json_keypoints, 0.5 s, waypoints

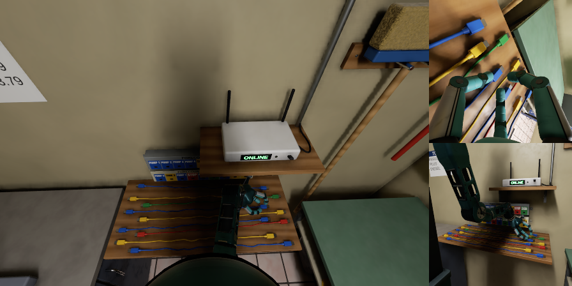R 475 -221 929, -8 -73 -68, -85 -30 42, 30, tips 0 -24 153, 20 12 152, -20 12 152. Base. Camera 110 -2 1733, 68 -2 -73, -3 -100 0
{"arm": {"points": [484.5, -133.7, 1010.7, 496.5, -213.4, 918.3, 453.7, -228.7, 939.5], "thumb": [0.0, -23.8, 152.5], "index": [20.1, 11.6, 152.2], "middle": [-20.1, 11.6, 152.2]}, "base": [0.0, 0.0, 0.000]}

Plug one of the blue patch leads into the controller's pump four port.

{"arm": {"points": [488.2, -148.6, 993.8, 496.7, -229.0, 902.1, 456.4, -242.2, 921.9], "thumb": [0.0, -20.8, 152.5], "index": [18.1, 10.6, 152.2], "middle": [-18.1, 10.6, 152.2]}, "base": [-0.1, 0.0, 0.000]}
